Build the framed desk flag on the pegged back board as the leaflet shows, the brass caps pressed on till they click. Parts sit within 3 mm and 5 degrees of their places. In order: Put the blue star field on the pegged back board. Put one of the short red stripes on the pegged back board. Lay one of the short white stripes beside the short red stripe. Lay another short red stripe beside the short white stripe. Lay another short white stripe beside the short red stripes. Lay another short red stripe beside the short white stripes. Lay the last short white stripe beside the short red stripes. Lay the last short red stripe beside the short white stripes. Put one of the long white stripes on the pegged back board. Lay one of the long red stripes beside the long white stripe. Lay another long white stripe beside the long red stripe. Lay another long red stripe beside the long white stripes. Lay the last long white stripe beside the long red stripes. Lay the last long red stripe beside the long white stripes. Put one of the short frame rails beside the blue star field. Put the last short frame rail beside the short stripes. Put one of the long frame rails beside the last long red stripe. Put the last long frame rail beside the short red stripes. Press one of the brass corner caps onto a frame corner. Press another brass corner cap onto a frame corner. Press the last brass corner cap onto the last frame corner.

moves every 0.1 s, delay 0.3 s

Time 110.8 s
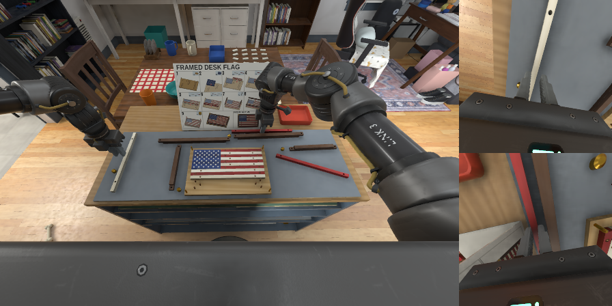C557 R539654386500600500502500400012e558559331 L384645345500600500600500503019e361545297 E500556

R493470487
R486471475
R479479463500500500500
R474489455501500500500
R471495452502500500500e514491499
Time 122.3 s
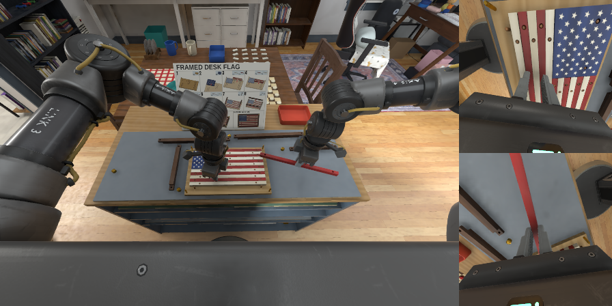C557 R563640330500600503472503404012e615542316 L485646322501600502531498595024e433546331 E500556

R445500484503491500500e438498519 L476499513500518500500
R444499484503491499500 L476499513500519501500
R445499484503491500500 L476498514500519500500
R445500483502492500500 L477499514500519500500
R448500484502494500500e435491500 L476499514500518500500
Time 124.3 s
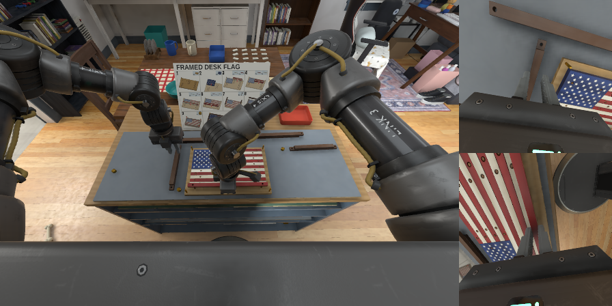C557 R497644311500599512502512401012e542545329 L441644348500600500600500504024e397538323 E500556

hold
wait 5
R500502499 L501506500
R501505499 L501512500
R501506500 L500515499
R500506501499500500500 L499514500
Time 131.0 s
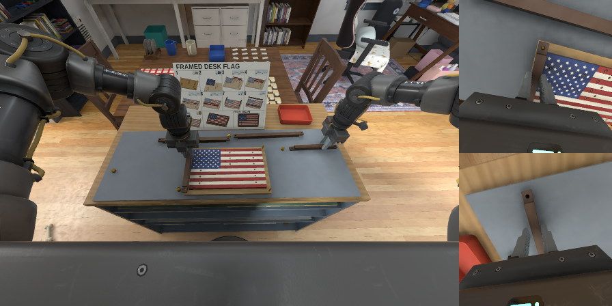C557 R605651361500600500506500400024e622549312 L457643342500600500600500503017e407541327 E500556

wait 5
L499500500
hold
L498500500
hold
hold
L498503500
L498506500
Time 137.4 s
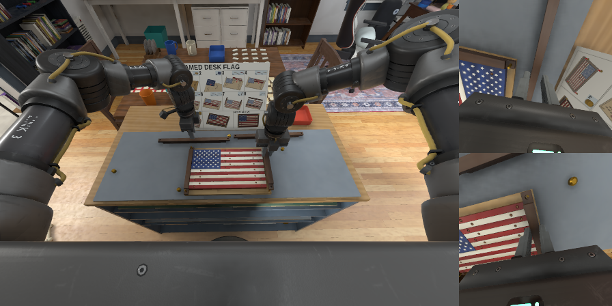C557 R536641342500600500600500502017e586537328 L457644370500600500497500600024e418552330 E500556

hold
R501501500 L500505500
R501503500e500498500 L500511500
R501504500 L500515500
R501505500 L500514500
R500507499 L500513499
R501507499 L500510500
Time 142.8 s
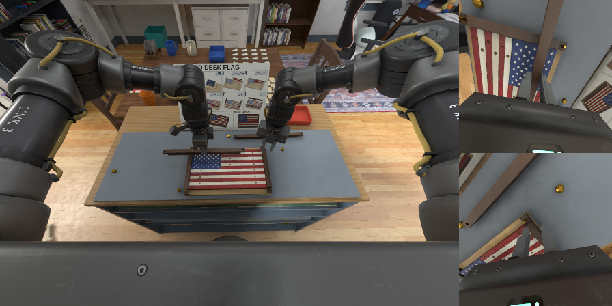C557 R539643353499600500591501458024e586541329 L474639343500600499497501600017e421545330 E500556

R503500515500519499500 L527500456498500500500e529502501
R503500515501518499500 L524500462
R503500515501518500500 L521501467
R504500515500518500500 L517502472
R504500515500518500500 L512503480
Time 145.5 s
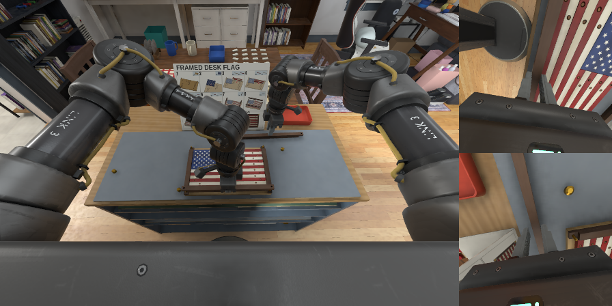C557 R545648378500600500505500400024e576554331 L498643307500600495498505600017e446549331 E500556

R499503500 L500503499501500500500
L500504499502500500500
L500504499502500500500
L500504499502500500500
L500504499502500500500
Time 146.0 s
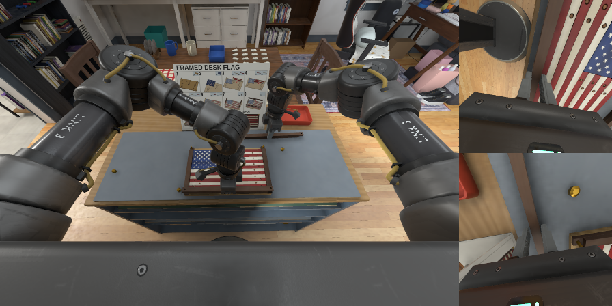C557 R546653378500600500505500400024e575557331 L498646307500600496498504600017e447551330 E500556

L500503499502500500500
hold
hold
hold
L500502499
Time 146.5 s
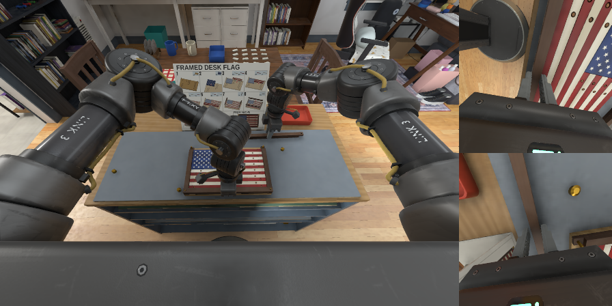C557 R545653378500600500505500400024e574557331 L498648307500600500498500600017e449552330 E500556

R500500499500500500476 L500504500500500500510
L500504500499500500509
hold
hold
R500498500 L499498500
R500492500 L498492500
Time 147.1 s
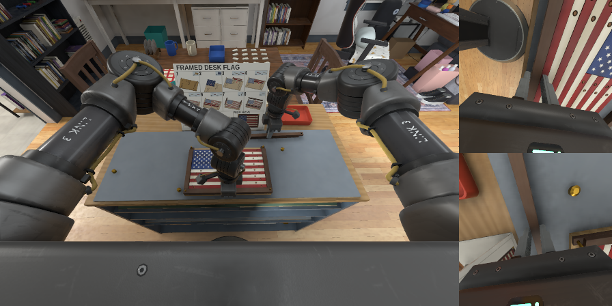C557 R545653378500600500505500400017e575557331 L498649307500600500498500600027e449554330 E500556

R498484499 L494486501
R490476496 L480486504
R480472491e498478501 L464489507e465486505
R467474486501500500500 L452494509
R457481482501501500500 L446497510
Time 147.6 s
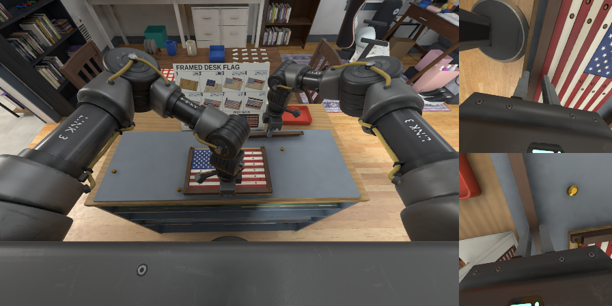C557 R545651378500600500505500400017e575555331 L497647307500600499498501600026e448551330 E500556

R452490479501501500500 L444499511
R452497479501501500500 L444500511
R451500479502501500500e470497502 L444500511e439496487
R452500479502501500500e466493500 L445500511501500500500e441494483
R455500480502501500500e468495499 L445500510
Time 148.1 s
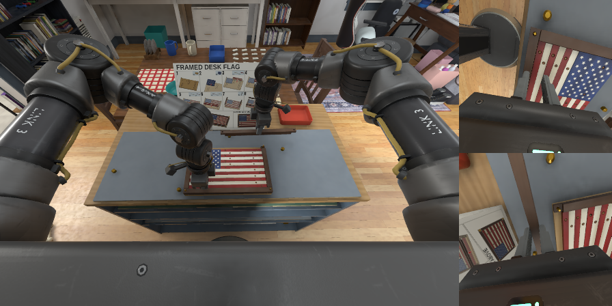C557 R528639371500600502504502400017e571548332 L473643312500600500498500600026e423547331 E500556

R460500482 L445499510
R467501485 L445499510
R475502489 L445500511
R484504493 L444500511
R491504496 L444500511e456496464
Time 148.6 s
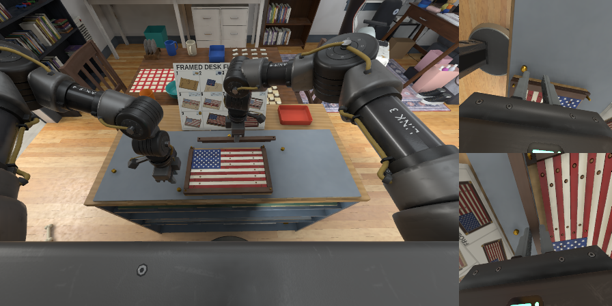C557 R504639360500600505503505400017e554546331 L444643317500600500498500600026e391545321 E500556

L445500511e461496464
L446500510e468498466
R501500500 L445499511
L445499511
L448501510
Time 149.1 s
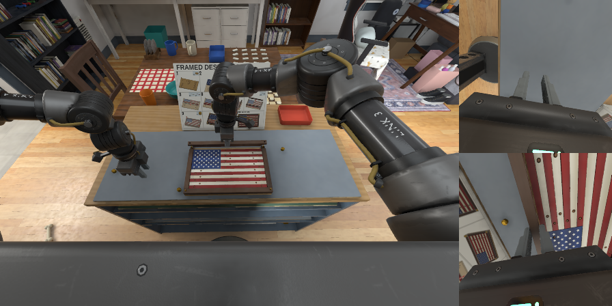C557 R496641357500600505503505400017e548548330 L415643323500600500498500600026e366544302 E500556

L452502509500500500500
L460503508
L469504507
L479505504
L487504502
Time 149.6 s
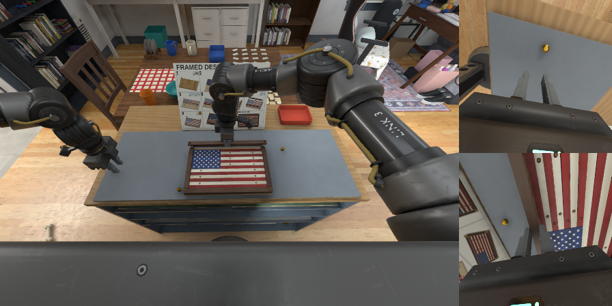C557 R496641357500600505503505400017e548548330 L387643328501600500498500600026e354544287 E500556

L494503501
hold
L501500500
hold
hold
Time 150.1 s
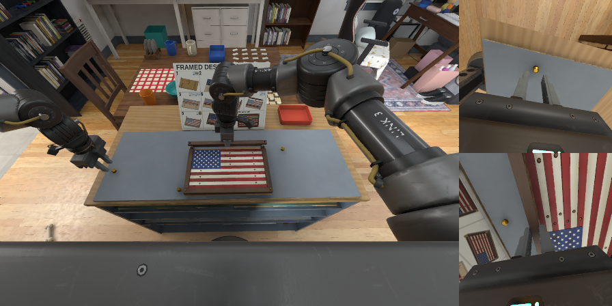C557 R496641357500600505503505400017e548548330 L377645330500600500498500600026e352546283 E500556

hold
R500503500500502500500 L500505500
R500506501 L500511499
R500506501 L500515499
R501504500500499500500 L500514500
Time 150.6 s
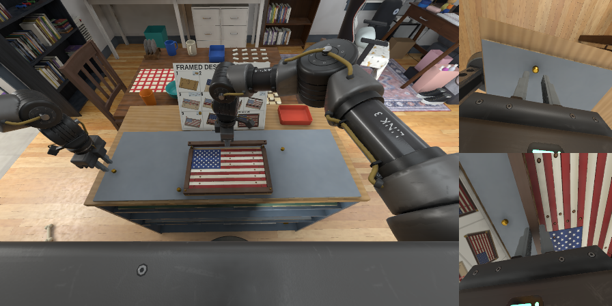C557 R496641357500600505502505400017e548548330 L377645330500600500498500600026e352546283 E500556

R501503500 L501514500
R501504500 L501513500
R500505500 L501510500
R500505500 L500506500
R500504500 L499503500
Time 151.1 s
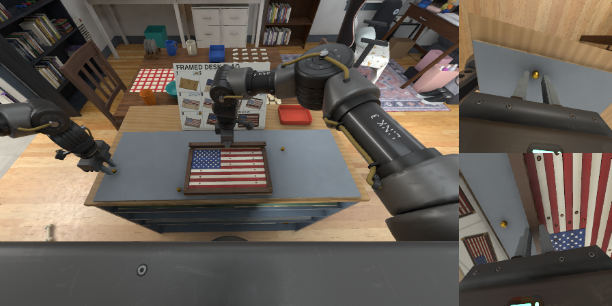C557 R496643357500600505502505400017e547550330 L377653330500600500498500600026e353549285 E500556

R501504500499500500500
R501504500498500499500
R501505500497500499500
R500505500497500499500
R500505500498500499500
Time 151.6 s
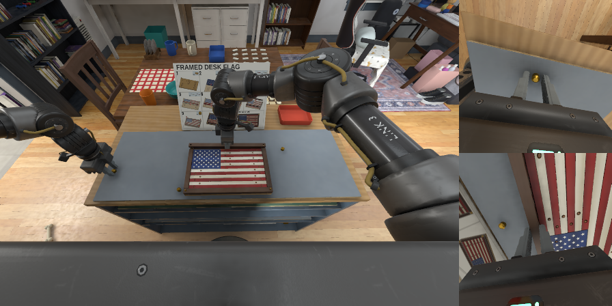C557 R496646357499600504502504400017e547552330 L377655330500600500498500600026e353551286 E500556

hold
hold
hold
hold
hold
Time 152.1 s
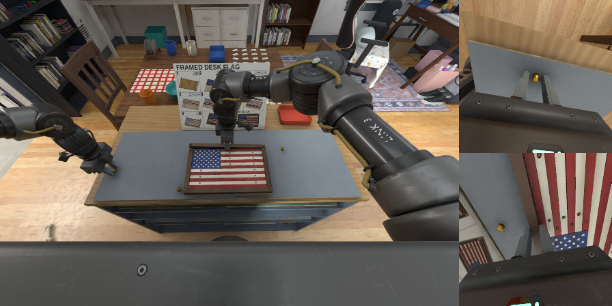C556 R496647358500600500502500400017e545553330 L377655330500600500498500600026e353551286 E500556

hold
hold
L500501501
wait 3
R500501500
R500499500
R500497500500500499500
R500495500500500497500
R500494499500500497500
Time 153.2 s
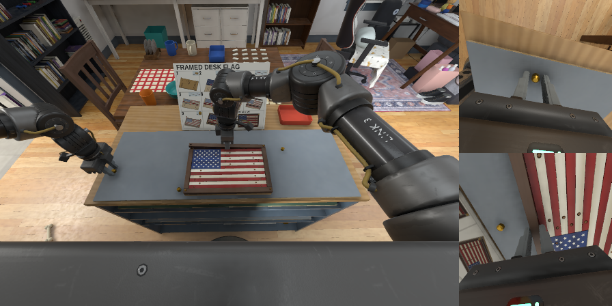C557 R496647357500600500502500400017e545553330 L377656330500600500498500600026e353551286 E500556

R500494499500500497500
R500494500
R500493500
R500492500
R501491500
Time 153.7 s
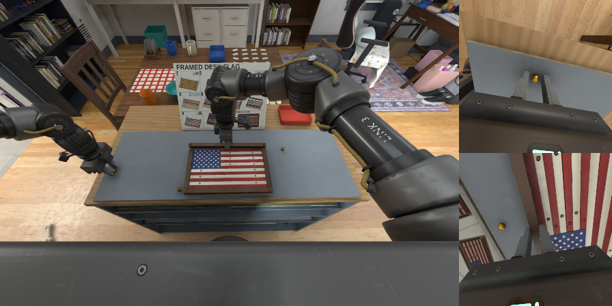C557 R496644357504600500502500400017e543552329 L377656330500600500498500600026e353551286 E500556

R500491500
R500492500
hold
hold
hold
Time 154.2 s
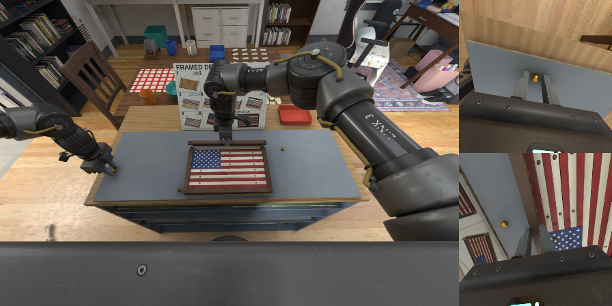C557 R496640357504600500502500400017e543549329 L377656330500600500498500600026e353551286 E500556

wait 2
R500504499503499499500
R500509499505499499500
R501511499504499499500
R501509500502500500500
R500507500
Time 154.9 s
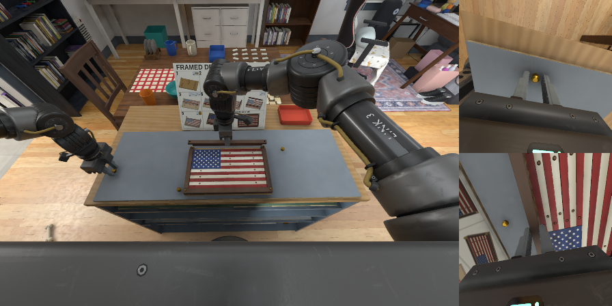C557 R496640357505600501502501400017e543549329 L377656330500600500498500600026e353551286 E500556

R500505500
R500504500
R500503501499500500500
R500504501498499500500
R500504501497499500500
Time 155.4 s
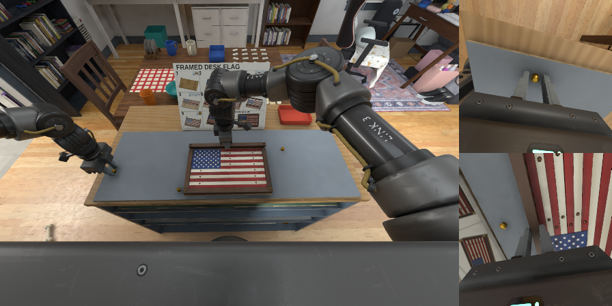C557 R496645357505600505502505400017e543552329 L377656330500600500498500600026e353551286 E500556

R500505501
R500505500498500500500
hold
hold
hold
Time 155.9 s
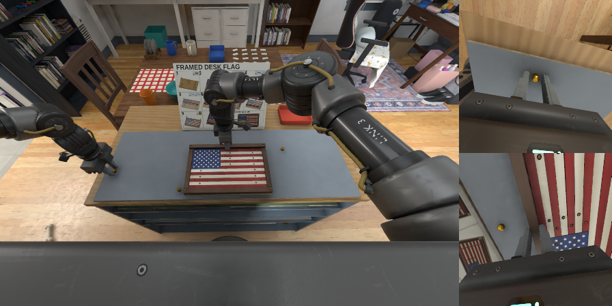C557 R496647357505600501502501400017e541553329 L377656330500600500498500600026e353551286 E500556

hold
hold
R501499500
hold
hold
R501500500
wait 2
R501502500
R501503500500500500510 L501499500500500500474
R501502500500500500509
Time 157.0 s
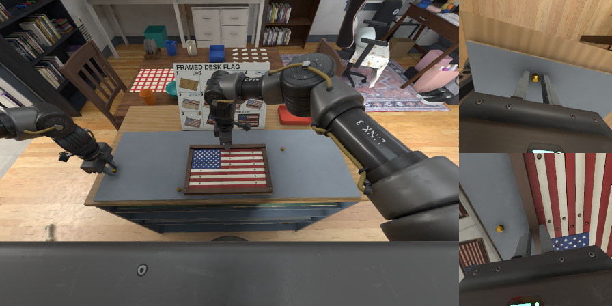C557 R497648357505600500502500400017e541554329 L377656330500600500498500600026e353551286 E500556

R501501500
L500500500
R500499500 L500499500
R501492499 L501491500
R505486499 L503483501
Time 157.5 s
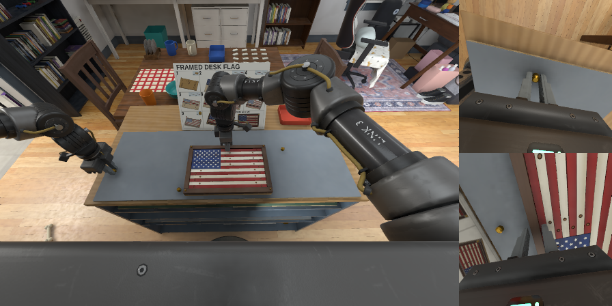C557 R497649357505600500502500400026e541555329 L377655330500600500498500600015e353551286 E500556

R521485500e523486506 L512475504
R537489501e538486508 L525471507
R550494502500500501500e551490507 L539475512
R556498502499500502500e557494504 L549483516
R558499502499500502500e559496501 L554491518
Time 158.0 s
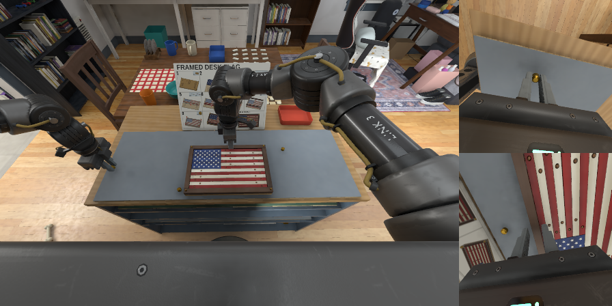C556 R503644357506600501502501400026e546551330 L380648332501600501498499600015e354548286 E500556

R557500502500500502500e557495497 L554497517
R556499501500500502500 L554498517
R555499501 L553498516
R553501501499500501500 L554498517
R549502501 L554498517
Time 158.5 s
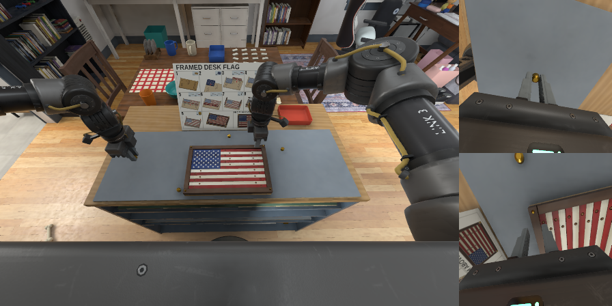C557 R528643358503600501502500400026e574547331 L403642339500600500498500600015e364544301 E500556

R541504501500500501500 L554499517
R531504501 L553498517
R521505500 L550498516
R512505500e507499497 L546498514e543498519
R505503500 L538498512
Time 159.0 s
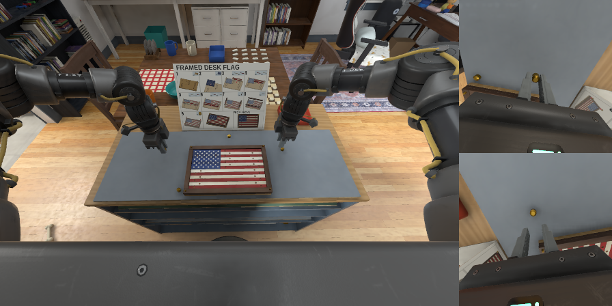C557 R554644359500600500502500400026e597547326 L431641348500600500498500600015e385546318 E500556

L530498510
L521499507
L513499504
L506499502
hold
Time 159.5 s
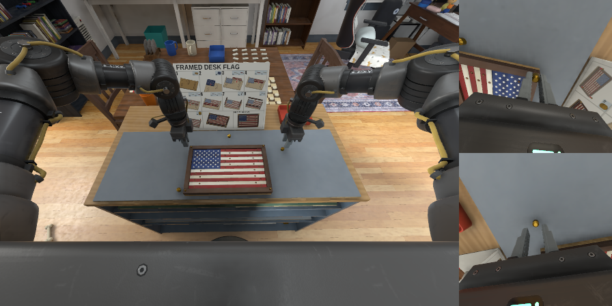C557 R560645359500600500502500400026e601547324 L454640356500600500498500600015e405546327 E500556

L500500500
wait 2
R500506500 L500505500
R500512500 L500509500
R500515500 L500512500
R500514500 L500511500
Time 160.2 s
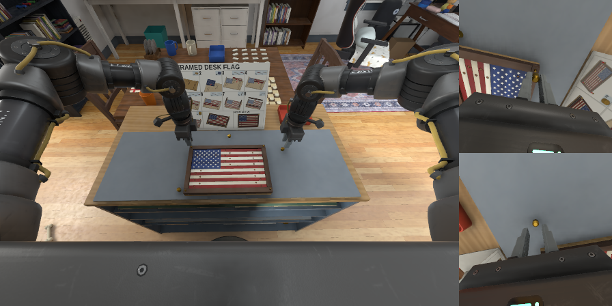C557 R560645359500600500502500400026e601547324 L457640356500600500498500600015e409546328 E500556

R500514499 L500509499
R500513499 L500507499
R500510500 L500507500
R500507500 L500507500
L500507500
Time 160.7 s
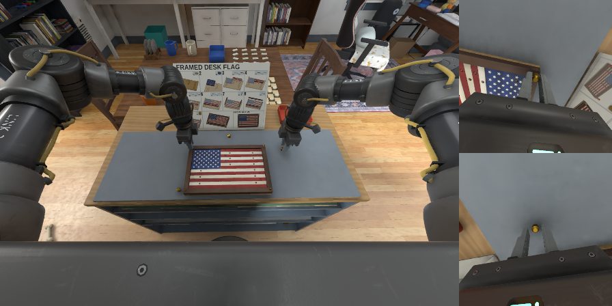C557 R560653359500600500503500400026e600552325 L457645356500600500498500600015e410550328 E500556

L500507500
R500500501
L500506500
L500502500
L500498500
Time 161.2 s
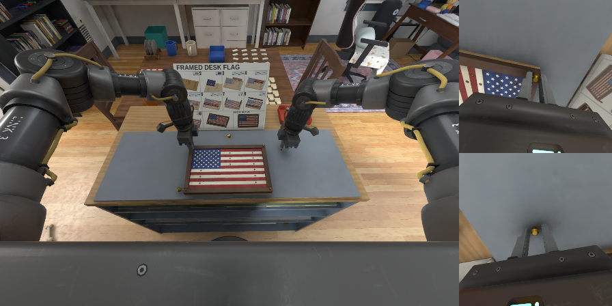C556 R560655359500600500502500400026e599554326 L457647357500600500498500600015e410551329 E500556

hold
hold
hold
hold
hold
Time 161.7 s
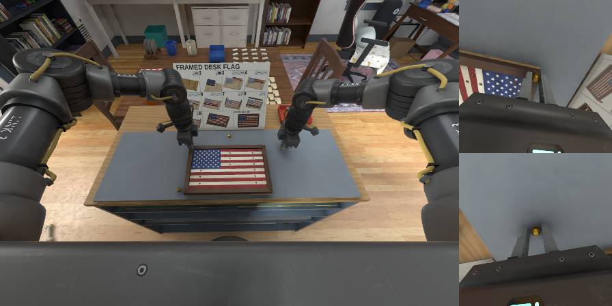C557 R560655359500600500502500400026e599554325 L457647356500600500498500600015e410551328 E500556

L500499500
R500500499500501500474 L500500500500500500511
hold
R500500500500500500500 L500501500
hold
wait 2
